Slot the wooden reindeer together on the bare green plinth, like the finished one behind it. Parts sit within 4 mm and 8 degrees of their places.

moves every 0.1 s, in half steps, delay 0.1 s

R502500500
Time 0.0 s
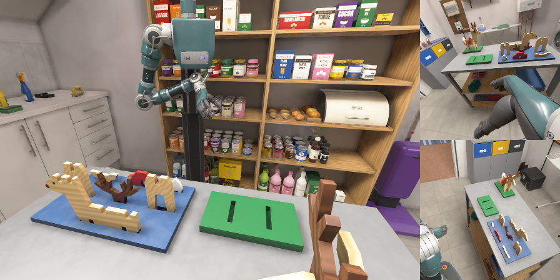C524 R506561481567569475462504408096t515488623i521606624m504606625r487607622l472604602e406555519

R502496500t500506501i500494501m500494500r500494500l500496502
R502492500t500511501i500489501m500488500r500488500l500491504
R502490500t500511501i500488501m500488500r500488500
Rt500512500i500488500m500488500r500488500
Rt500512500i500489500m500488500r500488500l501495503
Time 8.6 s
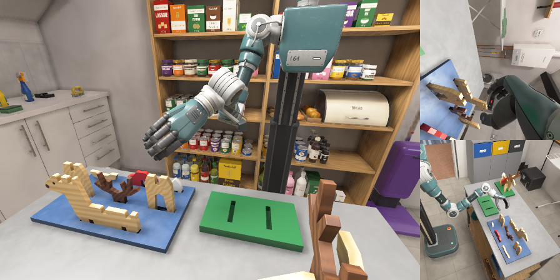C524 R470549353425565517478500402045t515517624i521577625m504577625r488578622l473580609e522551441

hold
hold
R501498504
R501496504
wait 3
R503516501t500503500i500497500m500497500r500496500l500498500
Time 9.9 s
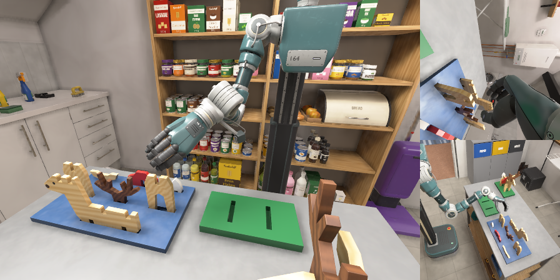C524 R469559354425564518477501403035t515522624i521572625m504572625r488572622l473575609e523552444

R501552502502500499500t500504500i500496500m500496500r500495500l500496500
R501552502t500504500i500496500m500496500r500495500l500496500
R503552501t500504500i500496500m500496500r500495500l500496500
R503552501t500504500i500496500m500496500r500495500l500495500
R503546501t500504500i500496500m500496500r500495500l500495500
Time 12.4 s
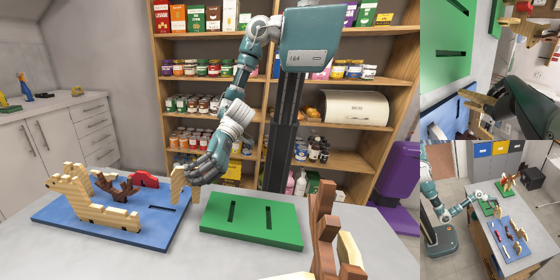C524 R490571353420558489524514404007t515536624i521558626m504558625r487553622l472554610e520555460

R568498499508462505500t500515495
R571498500508462505500
R573500500510462505500
R575500499510462505500
R577500498508460505500
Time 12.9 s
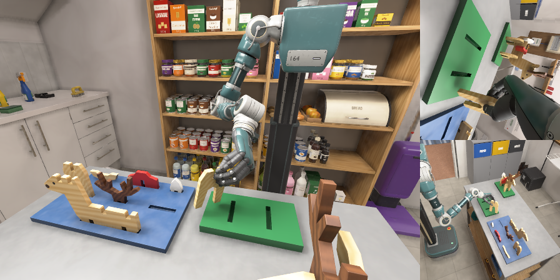C524 R507571352424556467553524419007t515536624i521558626m504558625r487553622l472554610e514553464

R575500499508460505500
R573498500508462505500r501497499
R568496499510462505500
R566498500510462505500
R564498499508462505500
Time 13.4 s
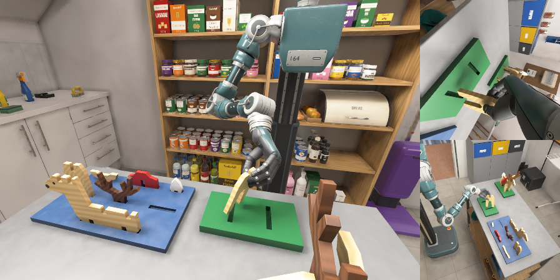C524 R525571351436557448575533443007t515536624i521558626m504557625r488552622l472554610e509550462

R562498500508462505500
R560496500508462505500
R556494500508464505500
R549496500508466505500
R539504500508474503500
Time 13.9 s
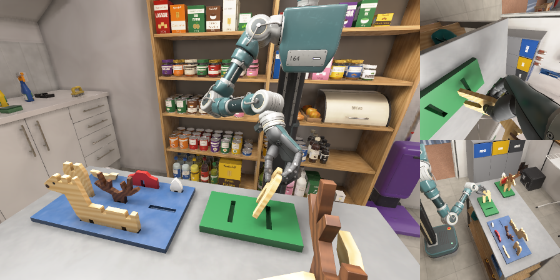C524 R541571350453559434588540472007t515536624i521558626m504557625r488552622l472554610e504546455

R528514500505482502500
R517518500503490501500
R509514501
R504508500
R503504501
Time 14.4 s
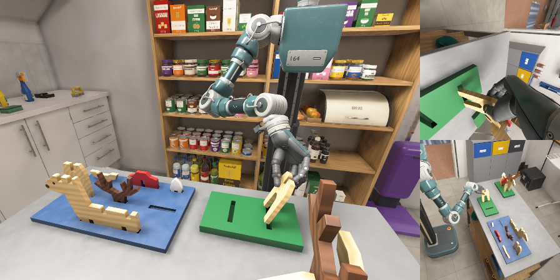C524 R546574350460560431589542484007t515536624i521558626m504557625r488552622l472554610e503545452

hold
hold
hold
R504506499503498497500
R505514496506498493500
R507514495
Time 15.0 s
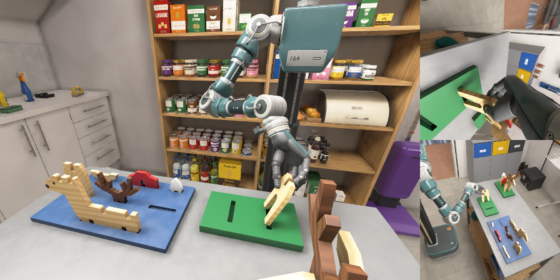C524 R546575349461562432590541485007t515536624i521558626m504557625r488552622l472554610e503545452

R509508496501498497500
R510502498499498496500
R504500500497500493500t499516495i500488496r500499499
R495498504496500484500e491500521
R487496505495500476500
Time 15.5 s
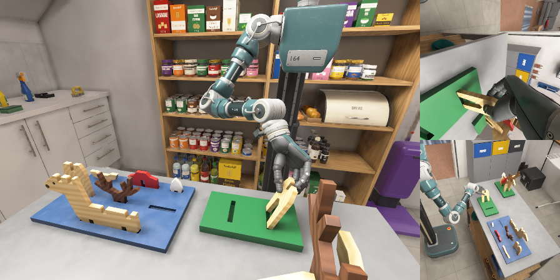C524 R547577348465564432592536486007t515535624i521557626m504557625r488553622l472554610e503545452

R483496506493500471500
R479498506493500471500
R479502508494500472500
R479504506495500476500
R483508506496500484500
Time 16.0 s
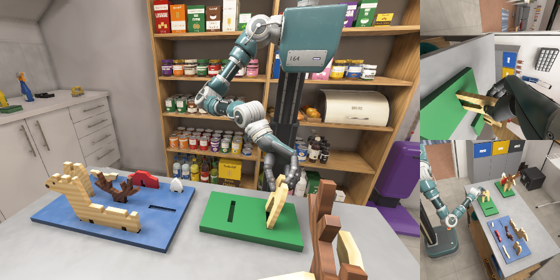C524 R543576349480566428598512484007t513535624i522557626m504558625r487554622l472554610e497542459

R487514505499500492500t502516494i499490496r501496499
R491518505500500496500
R493522505
R496524506
R498526505t505516495i499489496
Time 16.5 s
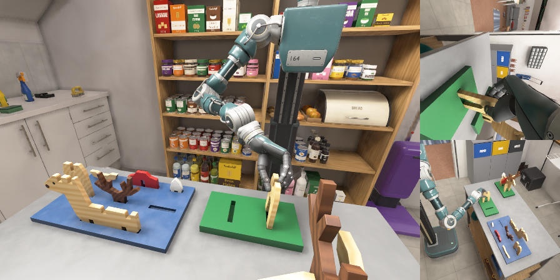C524 R540577350485565426599504484007t512535624i521557625m504557625r487554622l472554610e494540462

hold
R500526506t505518494i499491496
hold
hold
hold
R506502504504500505500
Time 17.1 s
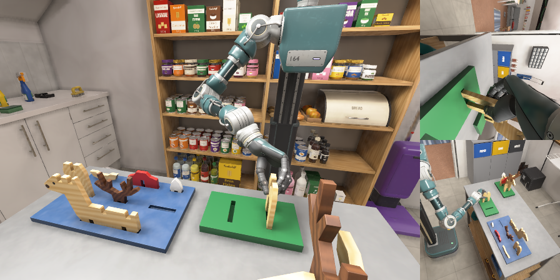C524 R539579350485566426599505484007t513534624i521557625m504556624r487555623l472554610e494540462

R508498503504500509500i500492497m500498499r500495498
R510498503502500512500
R511500502501500514500
R514502503502502516500t502518493
R513502501502502516500
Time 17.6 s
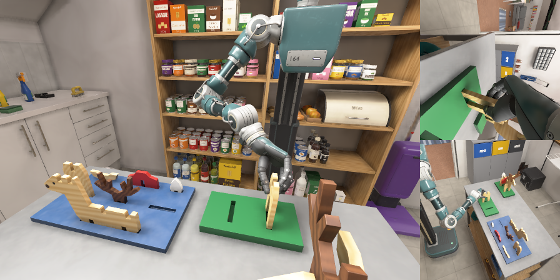C524 R540579350480566428598512484007t514534624i521557625m504556624r487554623l472554610e496541461

R511504502502502516500
R511504500502500516500
R511504502502500516500
R511504502502502516500t501518494i499490497
R511504502501502514500
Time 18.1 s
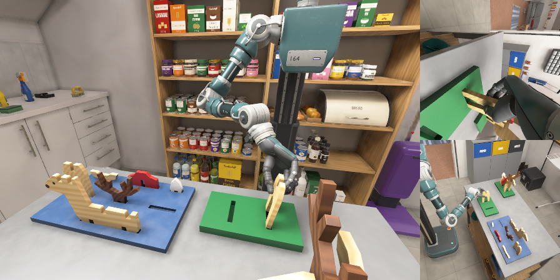C524 R542579350470563429595526484007t514535624i522558625m504557624r487554622l472554610e500544459

R510504503503502514500
R507504502503500514500
R507504502502500512500
R504504500501500508500t500517494
R505504502500502506500
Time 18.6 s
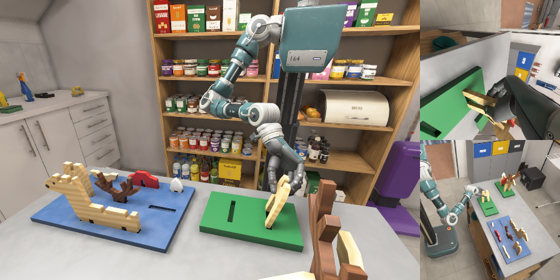C524 R544580350462561430591538483007t513535624i521558626m504557624r487554622l472554610e503546456

hold
hold
hold
R498496501503498501500
R498490501506494504500
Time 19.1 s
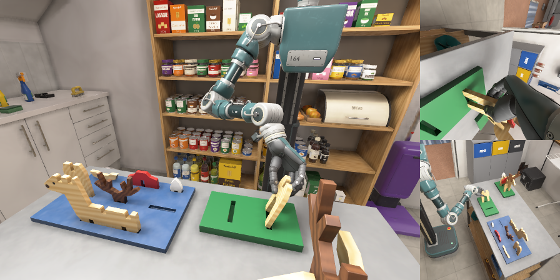C524 R545580350460560430590540483007t513535624i521558626m504557624r487554622l472554610e504546456

R497492499507494506500
R499496498505494507500
R502500499504496505500t499517494r501496498
R502498499503496503500
hold
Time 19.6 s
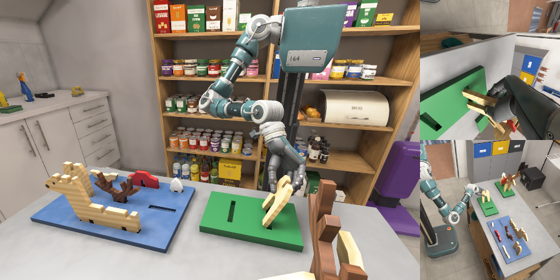C524 R544579350461561431589545489007t513535624i521558626m504557624r487554622l472554610e502545453

R503498501501500502500
R503500501
hold
hold
R507498502499500496500
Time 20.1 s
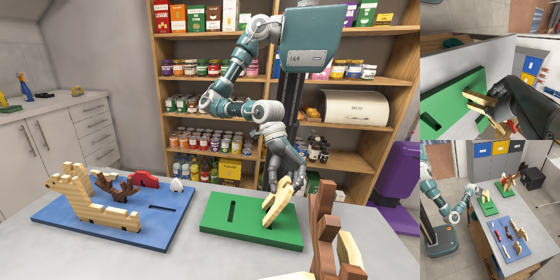C524 R544579350460561432589545490007t513535624i521558626m504557624r487554622l472554610e502544452

R511500500498500494500
R513504499t498517494m501498500r501495498
R514504499499500498500
R511504500499500496500
R504502500496500491500e502502512
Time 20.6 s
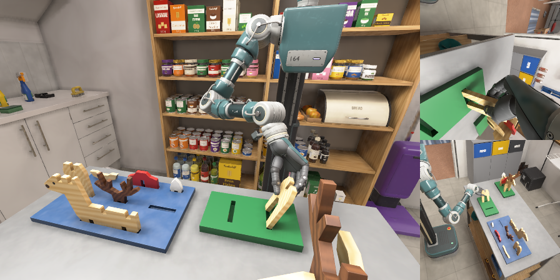C524 R546580349462562431590542489007t512535624i521558626m504557625r487554622l472554610e503545452

R495500504495498482500e491498521
R491496505495498476500
R485496506494500472500
R484498504493500471500
R482500505494500472500
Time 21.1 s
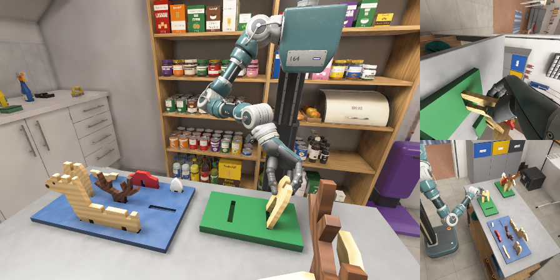C524 R544580350474565428596525488007t512535624i521557626m504557625r487555623l472554610e501544457

R482502505493500477500
R487504505495500482500
R491506504496502491500
R494506502
R497510503
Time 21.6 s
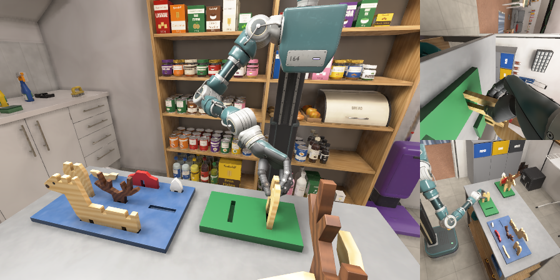C524 R540581350484565426599509486007t512535624i521557626m504557625r487555623l472554610e496541462

R497510503
R499510503
hold
R503502501
hold
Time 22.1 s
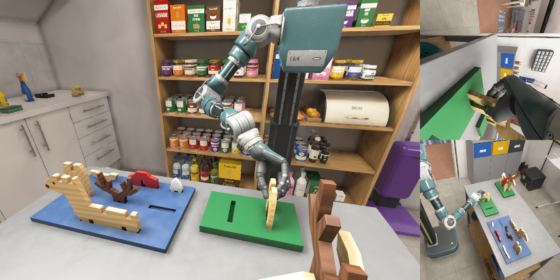C524 R540583350484565426599509486007t512535624i521558626m504557625r487554622l472554610e495541463

hold
Rt499509497i500495498m500499499r501498499
R503496501t501500500i500499500m500499500r500499500
Rt500499500i500501500m500501500r500501500l500501500
R503492501500500500500t499499500i500502500m500502500r500502500l500502500
R501476502t499499500i500502500m500503500r500503500l500503500
R501456502t499498500i500503500m500504500r500503500l500504500
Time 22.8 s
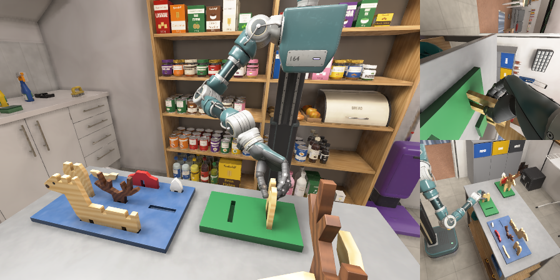C524 R540582351484565426599509486011t512533624i521560626m504558625r487556623l472555610e495541463

R501436502t501492500i500508500m500509500r500508499l500510500
R501422502t502488500i500513500m500513500r501513499l500514500
R484412504500508500500t502488500i500513500m500513500r500517499l500518500
R462414508500518500500t502492500r500513500e480482510
R433434511499528498500e483484528
